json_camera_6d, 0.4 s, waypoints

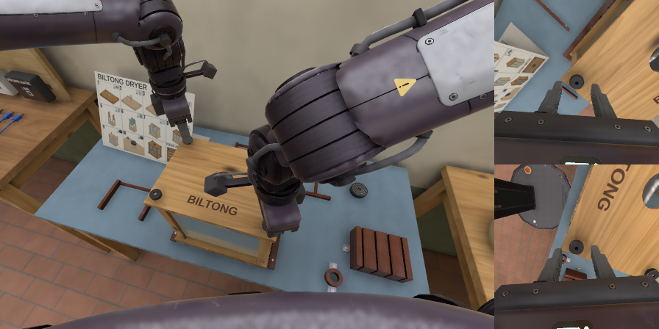R 42 104 426, 0 59 81, -20 -79 57, 44. L -158 -83 560, 0 58 81, 36 76 -54, 44. Base. Head -4 54. Camera 740, 0 -58 -81
{"right": {"position": [0.042, 0.104, 0.426], "rotation": [-0.980, 0.161, -0.114, -0.197, -0.795, 0.574], "gripper": 0.044}, "left": {"position": [-0.158, -0.083, 0.560], "rotation": [0.933, -0.291, 0.212, 0.360, 0.759, -0.543], "gripper": 0.044}, "base": [0.000, 0.000, 0.000], "head": [-0.068, 0.942]}

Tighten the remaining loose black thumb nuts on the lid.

{"right": {"position": [0.043, 0.106, 0.428], "rotation": [-0.461, 0.720, -0.518, -0.887, -0.378, 0.264], "gripper": 0.044}, "left": {"position": [-0.157, -0.081, 0.563], "rotation": [0.352, -0.761, 0.544, 0.936, 0.290, -0.200], "gripper": 0.044}, "base": [0.000, 0.000, 0.000], "head": [-0.068, 0.942]}
